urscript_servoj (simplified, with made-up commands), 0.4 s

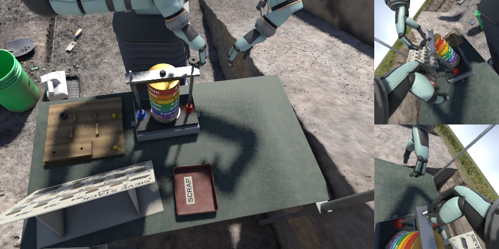R joints 99 23 -70 100 89 -82 77, 413 149 1066, 0 -1 -100, 67 74 -1, 23, tips 13 22 104, 17 58 105, 3 57 105. L joints 46 107 -48 126 136 -49 -26, 371 301 1022, 0 0 -100, -48 88 0, 42, tips 13 -12 104, 18 -67 105, 3 -67 105. Torso joints 269. Base. Camera 900 89 1587, -46 6 -89, 4 100 4
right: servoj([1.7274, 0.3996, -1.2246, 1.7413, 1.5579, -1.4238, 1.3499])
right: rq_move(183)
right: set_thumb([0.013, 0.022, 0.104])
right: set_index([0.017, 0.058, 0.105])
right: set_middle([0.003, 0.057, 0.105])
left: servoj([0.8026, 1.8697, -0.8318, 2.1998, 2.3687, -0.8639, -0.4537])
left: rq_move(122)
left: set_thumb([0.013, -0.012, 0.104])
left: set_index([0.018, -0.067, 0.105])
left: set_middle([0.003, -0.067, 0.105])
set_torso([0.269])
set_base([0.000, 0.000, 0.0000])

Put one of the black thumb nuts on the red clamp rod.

right: servoj([1.7172, 0.3931, -1.2321, 1.7413, 1.5404, -1.4179, 1.3532])
right: rq_move(233)
right: set_thumb([0.014, 0.032, 0.101])
right: set_index([0.017, 0.051, 0.103])
right: set_middle([0.003, 0.054, 0.104])
left: set_index([0.018, -0.066, 0.105])
set_base([0.000, 0.000, 0.0002])
